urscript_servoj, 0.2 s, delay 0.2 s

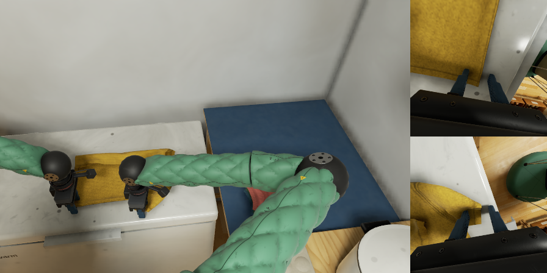R joints 81 49 -106 123 -108 75 -9, 596 -172 19, 0 0 -100, -100 7 0, 42. L joints 97 30 -124 117 -99 60 4, 618 58 18, 0 0 -100, -99 -11 0, 41. Torso joints 746. Camera 49 -334 945, 69 -5 -73, -4 -100 3
servoj([1.4137, 0.8599, -1.8445, 2.1477, -1.8882, 1.3024, -0.1579]) # right
rq_move(159) # right
servoj([1.6991, 0.5243, -2.1670, 2.0446, -1.7335, 1.0507, 0.0722]) # left
rq_move(159) # left
set_torso([0.746])

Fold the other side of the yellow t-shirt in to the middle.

servoj([1.4052, 0.8584, -1.8467, 2.1407, -1.8987, 1.2952, -0.1593]) # right
servoj([1.6895, 0.5229, -2.1697, 2.0378, -1.7419, 1.0459, 0.0711]) # left
